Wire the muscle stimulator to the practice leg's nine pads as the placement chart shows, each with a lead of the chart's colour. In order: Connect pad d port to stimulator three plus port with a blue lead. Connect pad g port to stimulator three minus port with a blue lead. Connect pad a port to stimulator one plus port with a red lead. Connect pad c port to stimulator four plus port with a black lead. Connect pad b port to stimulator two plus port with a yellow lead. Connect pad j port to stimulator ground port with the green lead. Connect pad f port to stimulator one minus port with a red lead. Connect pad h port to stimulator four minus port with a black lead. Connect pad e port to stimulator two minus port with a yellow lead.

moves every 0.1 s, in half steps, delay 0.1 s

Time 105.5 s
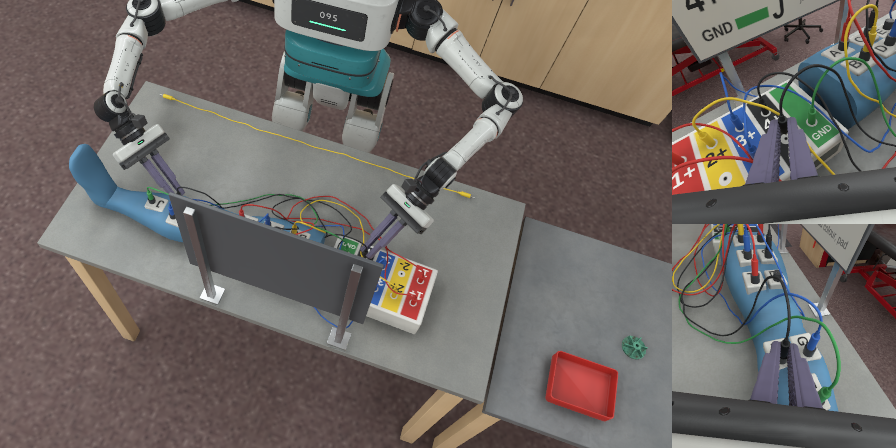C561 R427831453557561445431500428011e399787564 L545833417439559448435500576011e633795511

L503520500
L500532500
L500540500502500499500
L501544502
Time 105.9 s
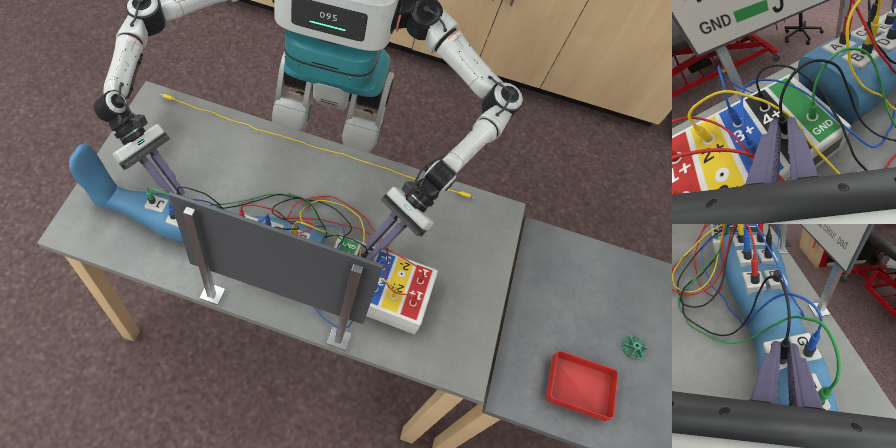C561 R427831453557561445431500428011e399787564 L545837417438558447435500576011e634796512

L501538502
L500522500
L501502502505500496500
L500498500503500497500
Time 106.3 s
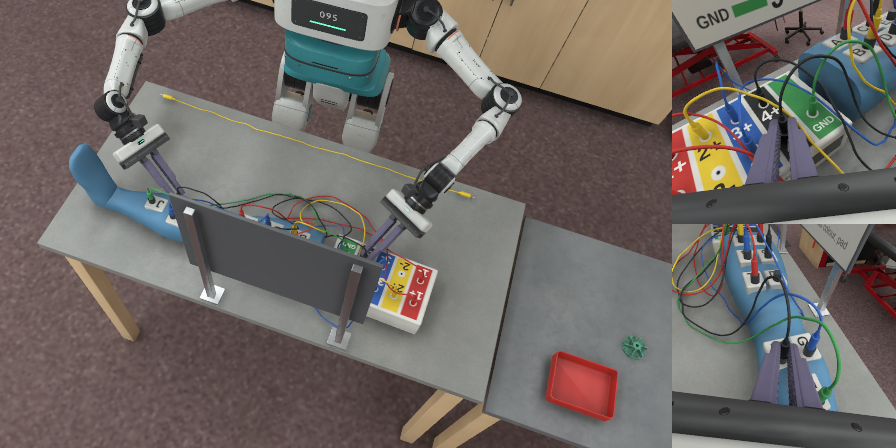C561 R427831453557561445431500428011e399787564 L545838417438558447435500576011e633797512

hold
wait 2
R500502500500500500510 L501498502500500500510
R500502500500500500509 L501498502500500500508
hold
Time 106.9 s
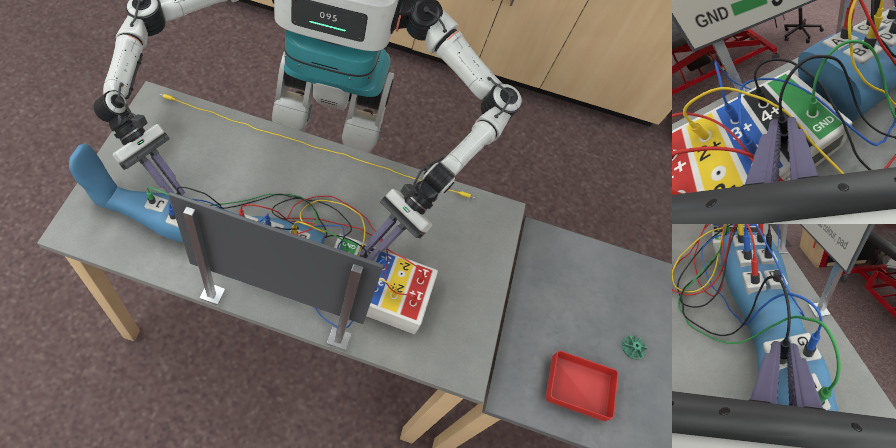C561 R427831453558561445431500427011e399787564 L545838417438559447435500576011e633797511

hold
R498494501 L503496503
R489476512501500502500 L514476511502502496500
R476456522503498503500 L529450523501504492500
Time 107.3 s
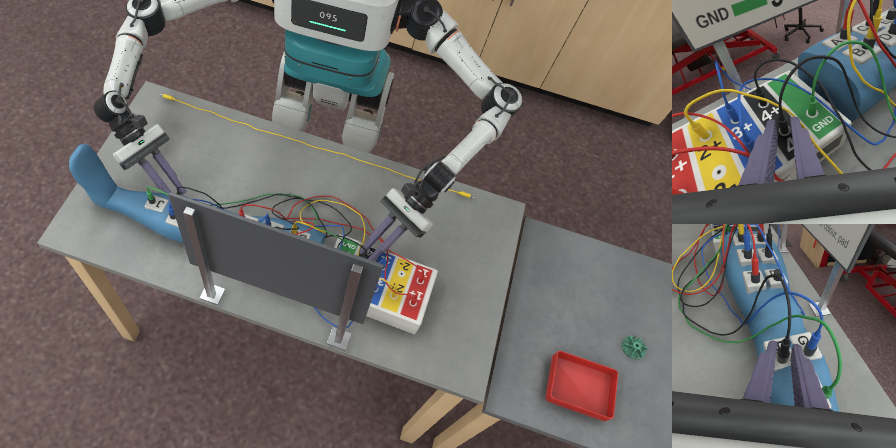C561 R427831454557561446431500427020e399786565 L546837418439559448435500576019e635795512

R467442535507496512500 L538436531503508482500
R463436543512494521500 L541434534506514472500
R458436550516494526500 L543434534507516468500
R458440555517494527500e498442510 L548438536508516465500
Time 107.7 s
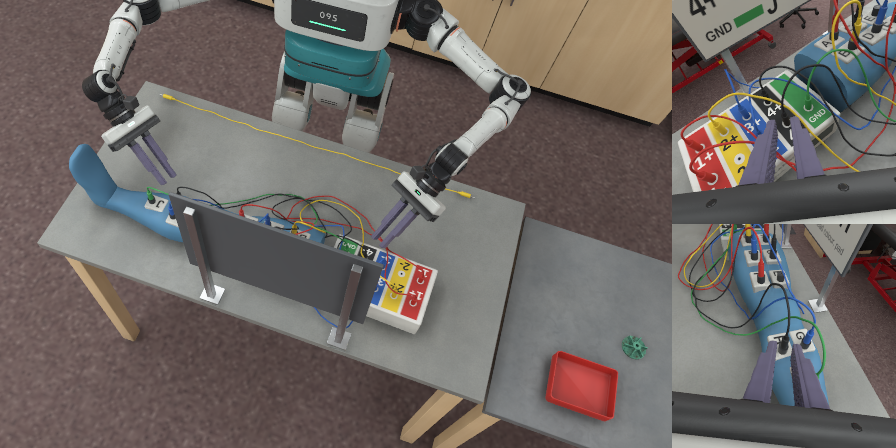C561 R419818462552571451434497425020e397776568 L554823424445569453442508581019e638787513

R458450565517494527500e495448519 L554444538508518465500
R461460573517492524500e495462525 L557448538509518467500
R465476580517492524500e491472530 L561458540509516467500
R469488585517492527500e489478543 L564468543508516465500
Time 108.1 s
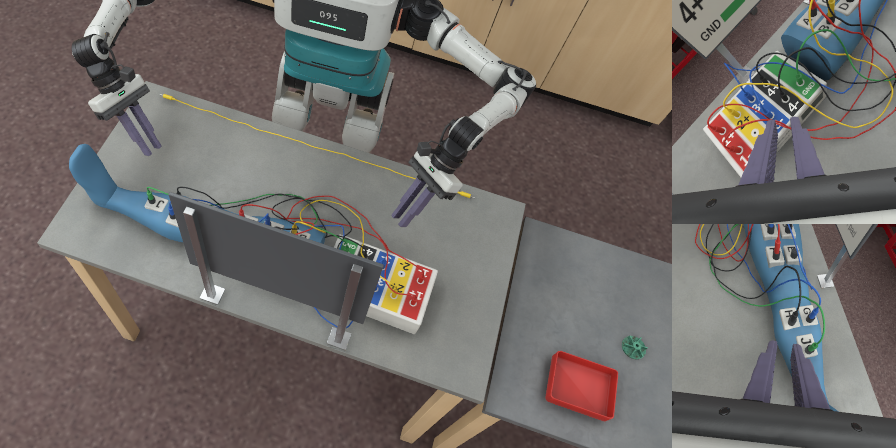C561 R411808474540583462437494422020e396769572 L565812431457582462453516587019e637781513

R475500590517492527500 L569482547508516465500
R481512590519494526500 L572496550508516465500
R484524588519494526500 L572510550508516465500
R488530587517492524500 L566522549506516467500
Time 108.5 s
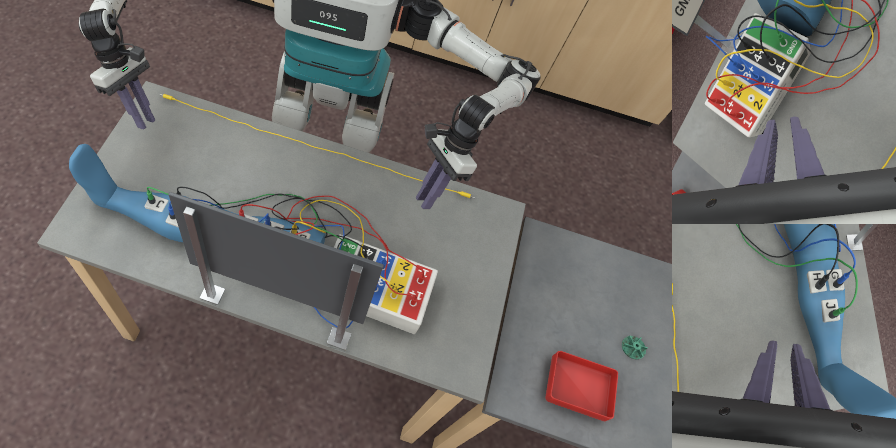C561 R405808494523594474443492418020e393766583 L579808441475592470469521593019e639777514

R493536586517492524500 L563534549507516468500
R496540586519492526500 L561540549509516467500
R497544582519492526500 L556546550508516465500
R499546581516494526500 L553550549508516465500
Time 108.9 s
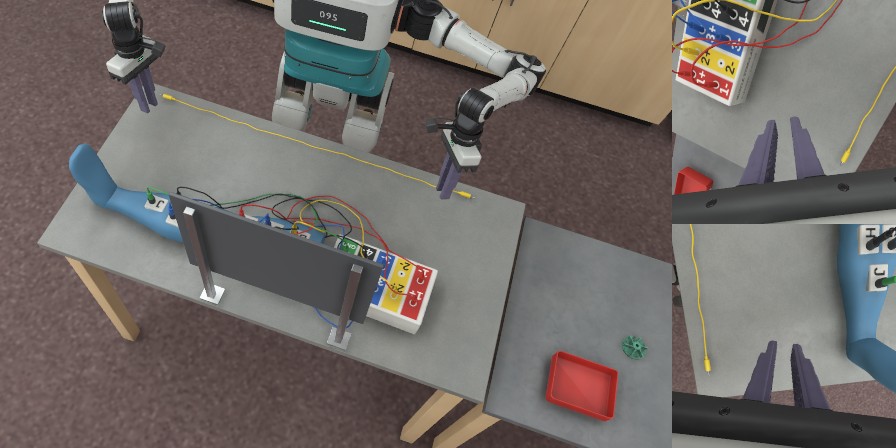C561 R403817515503599489450492414020e390769595 L595815453498597477488523597019e644777521

R501550580516494526500 L551552549509516467500
R502552578519494526500 L546554547507516468500
R502554576519494526500 L545556549507516468500
R504556574517494524500 L545556549507516468500
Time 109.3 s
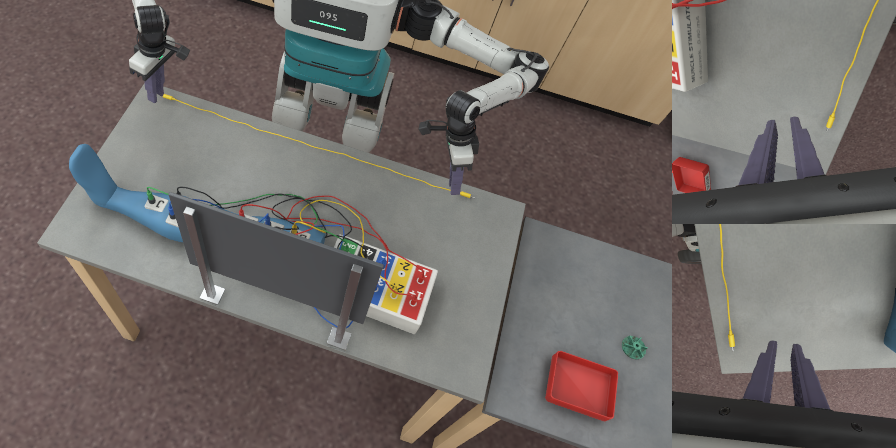C561 R404828532483598501455493411020e390773602 L606827464520596481506519598019e648780526

R504558574517492524500 L541558547506516467500
R504558571517492524500 L540560545508516465500
R506558565517494524500e501502494 L537560545507514468500
R506558557517494524500e499502477 L533558540507514468500
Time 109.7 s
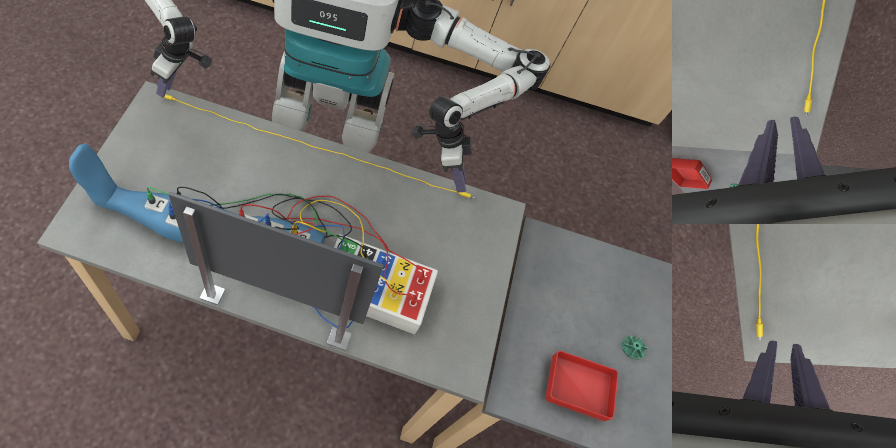C561 R404839546466594510461496408020e390776604 L614838473539590481520511597019e649782528

R502548540513494523500 L526550528506514469500
R500538526512496518500 L517540517505514475500
R500520510508498509500 L508522509504508486500
L503508503
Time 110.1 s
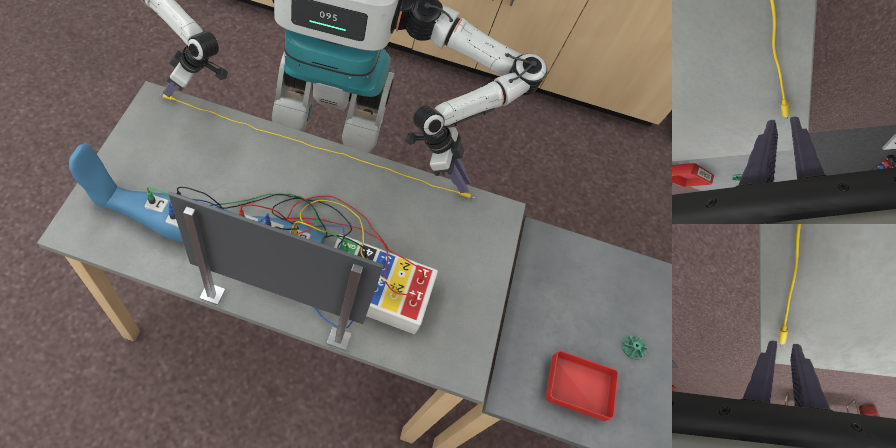C561 R405850556450585518465499406020e390777598 L620849479556580480532502595019e649785527

R501500502500500500500
L500500500500500500500
hold
R498504501 L502502499
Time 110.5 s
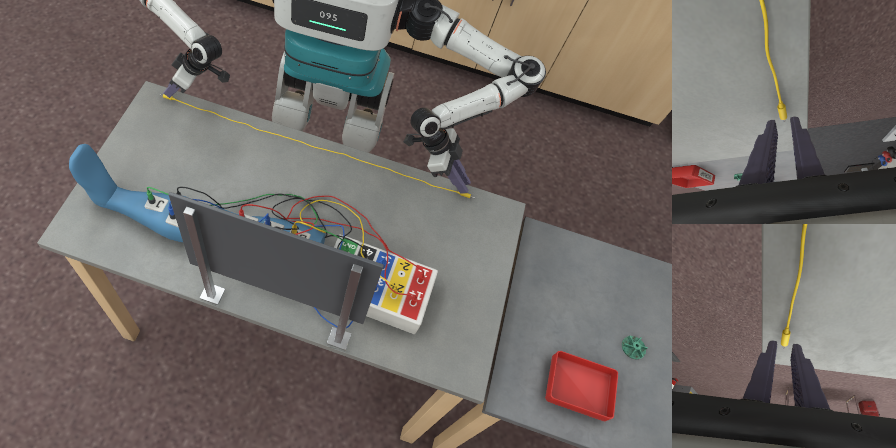C561 R405850556449584519466500406020e390777597 L620850480558579480533500594019e648786526

R490520503 L510520497
R481536505 L516536495502500499500
R485536504 L512538495e502498499
R494528502500498500500 L503528497e502498499
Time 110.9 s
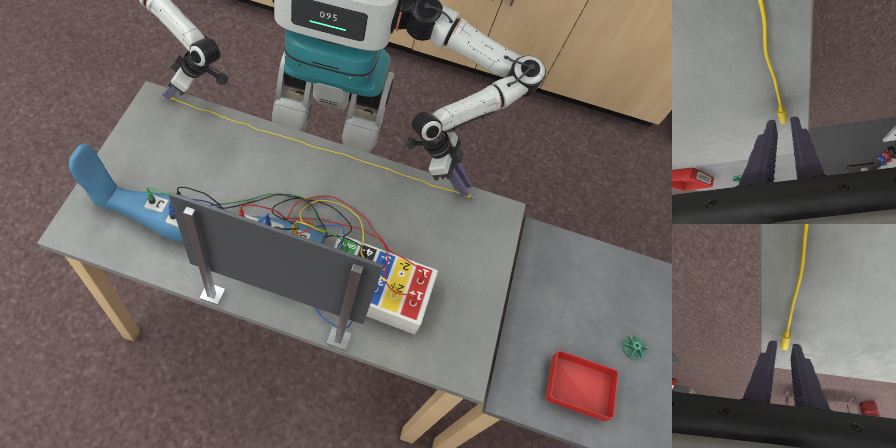C561 R403855557449584519465500406020e389779598 L623855479558579480533499594019e648786526

R500516500 L500514500
hold
L500504500500502500500
R500502500500500497480 L500504500500502500481
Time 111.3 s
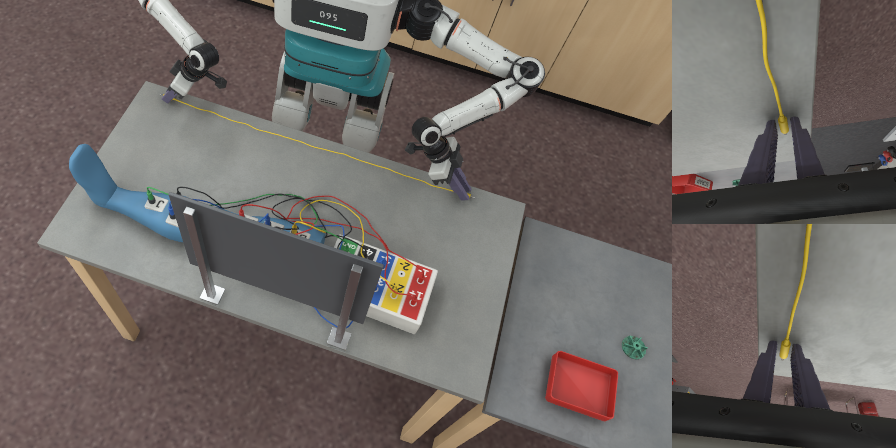C561 R402858557448584518466500406020e389779598 L623858479558579480533500594019e648786526

hold
R502502499500500500500
hold
R501502502
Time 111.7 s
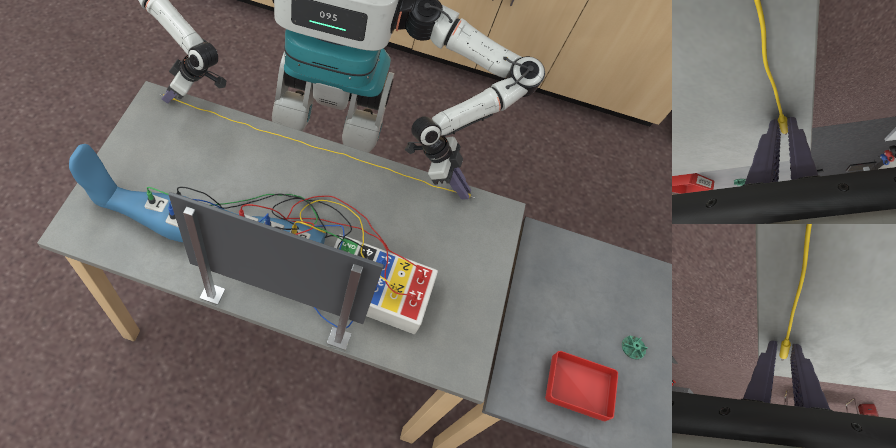C561 R402858557449584518466500406012e389779598 L623858479558578479534500594011e648786526

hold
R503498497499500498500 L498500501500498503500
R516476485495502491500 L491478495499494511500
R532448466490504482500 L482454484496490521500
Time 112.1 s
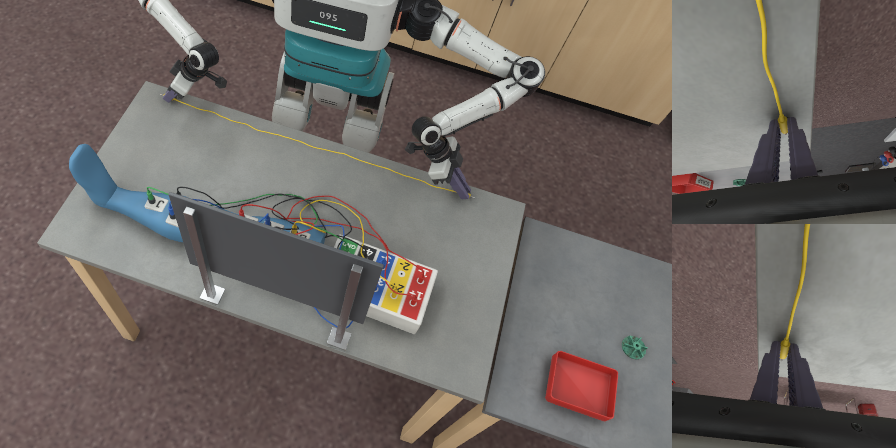C561 R404856555451586517466499406011e389779599 L622856478556580480532501595011e649786527

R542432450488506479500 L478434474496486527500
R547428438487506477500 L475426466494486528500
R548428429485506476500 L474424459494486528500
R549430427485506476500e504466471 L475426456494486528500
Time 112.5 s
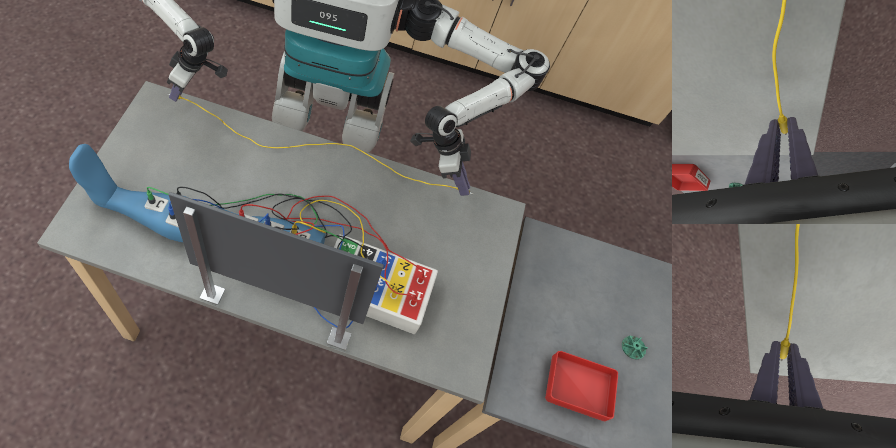C561 R412843544465593511462496408011e390775597 L617843473542589482522510597012e650783529

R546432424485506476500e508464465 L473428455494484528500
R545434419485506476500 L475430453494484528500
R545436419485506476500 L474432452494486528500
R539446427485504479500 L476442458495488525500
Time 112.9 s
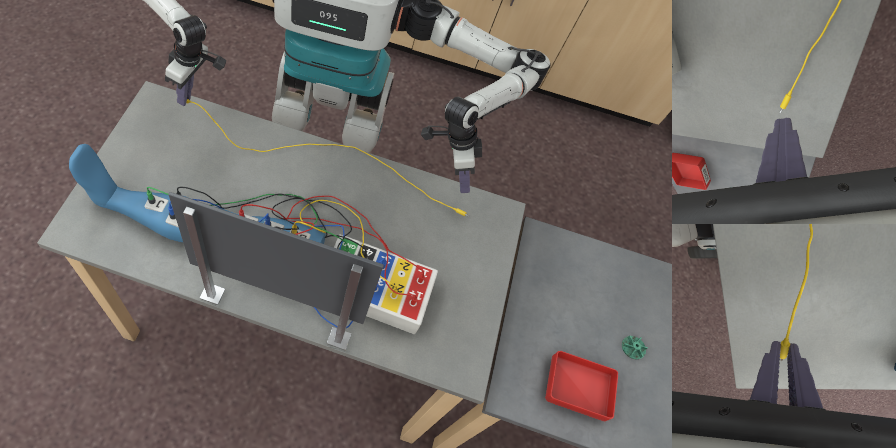C561 R423828527483599502457494410011e391768589 L612827463524595482508516598000e648779526

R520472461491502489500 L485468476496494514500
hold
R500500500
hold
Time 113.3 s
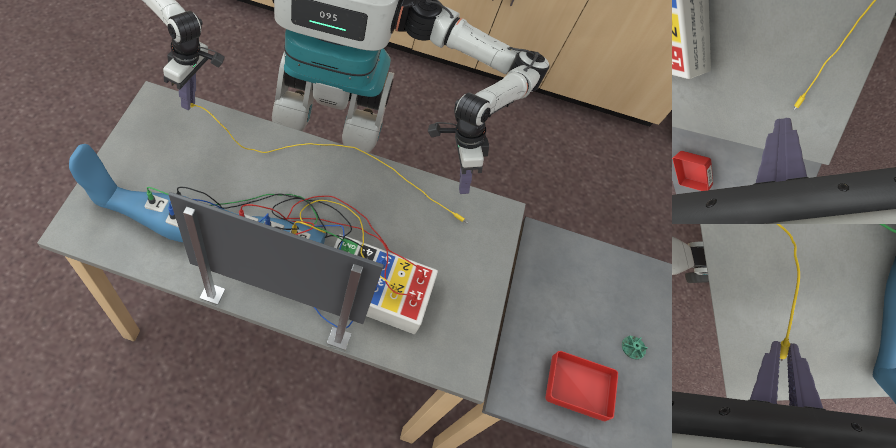C561 R426822520490599497455493411011e393766585 L609821458516597481502519598000e647778524

hold
L504502502501510492519
L508508506502522483500
L509530508502526480500
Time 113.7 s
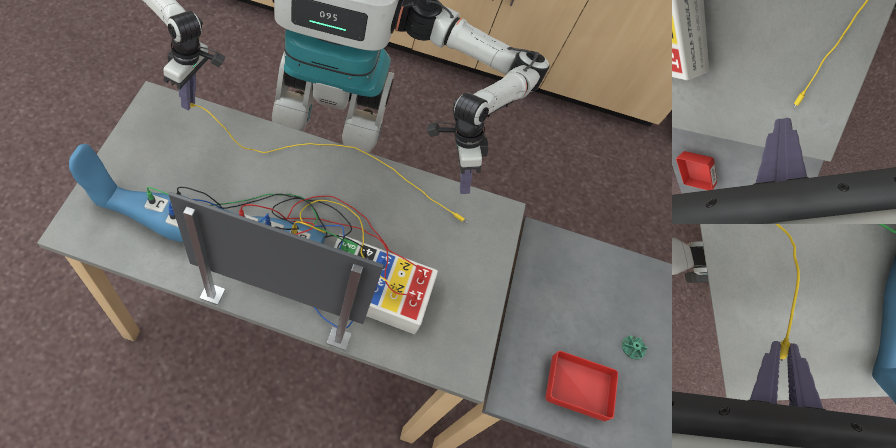C561 R426822520490599497455493411011e393765585 L609821458519596480508518598000e646778524

L512550508501526479500
L511558507501526479500
L511558507502526480500
L509558505504526479500
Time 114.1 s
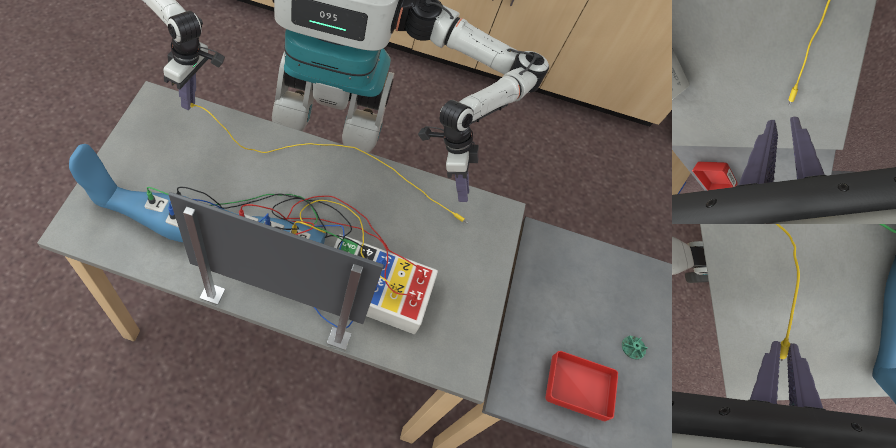C561 R426822520490599497455493411011e393765585 L612832460530592476530515594019e647780525

L508558504502526477500
L505554503501526479500
L507546502502526480500
L506540501500524482500
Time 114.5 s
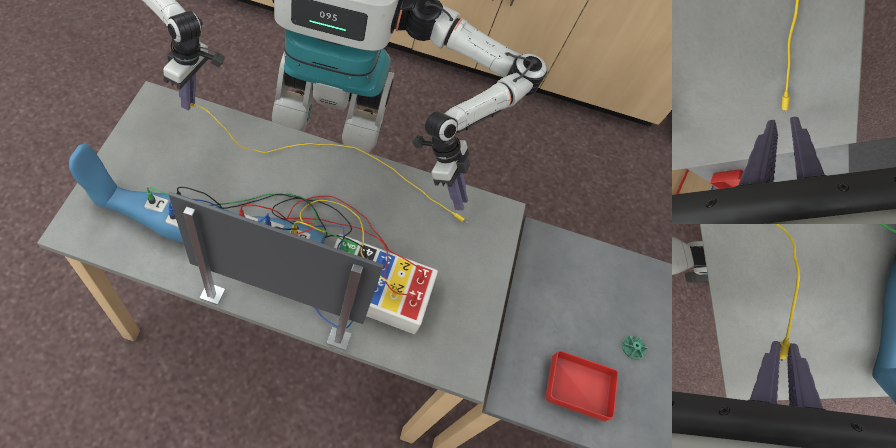C561 R426822520490599497455493411011e393765585 L614844461540587471550506586019e648783525

L503534500502522483500
L502518499501514489500
hold
L501500502
